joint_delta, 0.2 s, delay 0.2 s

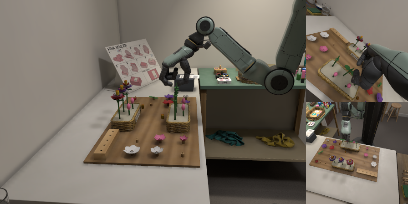R joints -23 6 125 13 -96 -17, 487 247 946, 0 0 -100, 70 71 0, 7, tips 22 38 129, 24 75 131, 8 53 88, -13 49 79. Torso joints 664. Base. Camera -197 1060 1261, 67 -66 -34, -72 -70 -4

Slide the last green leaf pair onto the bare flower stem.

R502529495414491613499t500500500i500500500m500500501r500500500 B500500500
